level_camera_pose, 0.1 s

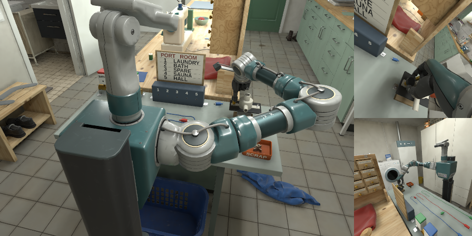R 261 549 939, 0 100 1, 28 -1 96, 11, tips 15 28 124, 15 64 125, 7 45 63, -10 43 56, -22 42 51. Base. Camera 1558, 0 58 82, 100 0 0
R565637485500600501528499596011t500500500i500500500m500500500r500500500l500500500 B500500500

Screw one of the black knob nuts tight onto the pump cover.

R565638485500600501567500575000t503512497i501489497
